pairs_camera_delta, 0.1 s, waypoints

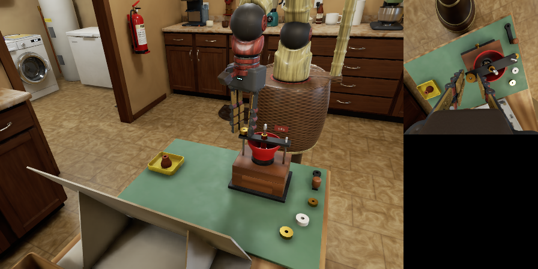R 122 -22 742, 5 86 51, 70 33 -63, 33. Camera 1399, -5 -86 -51

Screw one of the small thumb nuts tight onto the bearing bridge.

position x=+0 y=+0 z=+0 rotation rx=-0.1 ry=-2.1 rz=-1.3 grip=-13
